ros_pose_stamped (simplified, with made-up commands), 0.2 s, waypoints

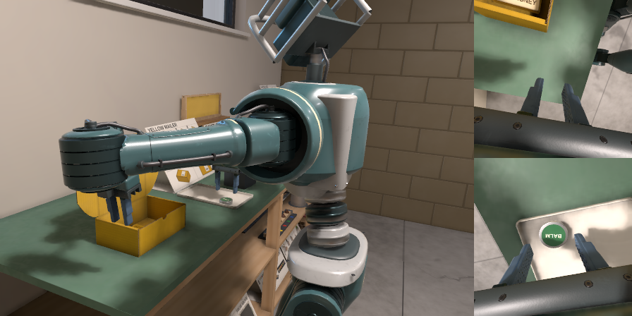R 414 -378 65, 0 -1 -100, 100 -2 0, 65. L 414 219 162, -1 -17 -98, -100 1 1, 30. Base. Camera -160 870 526, 38 -89 -24, -91 -40 5
right_pose: {position: {x: 0.4138, y: -0.3782, z: 0.0651}, orientation: {x: 0.714, y: 0.701, z: -0.004, w: 0.000}}
right_gripper: {position: 0.0653}
left_pose: {position: {x: 0.4144, y: 0.2193, z: 0.1616}, orientation: {x: 0.700, y: -0.709, z: 0.058, w: 0.066}}
left_gripper: {position: 0.0299}
base: {forward: 0.0000, left: 0.0000, turn_left: 0.000}

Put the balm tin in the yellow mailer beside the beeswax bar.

right_pose: {position: {x: 0.4146, y: -0.3801, z: 0.0251}, orientation: {x: 0.715, y: 0.700, z: -0.004, w: 0.001}}
right_gripper: {position: 0.0717}
left_pose: {position: {x: 0.4149, y: 0.2189, z: 0.1616}, orientation: {x: 0.704, y: -0.705, z: 0.059, w: 0.068}}
left_gripper: {position: 0.0305}
base: {forward: -0.0006, left: 0.0000, turn_left: 0.000}
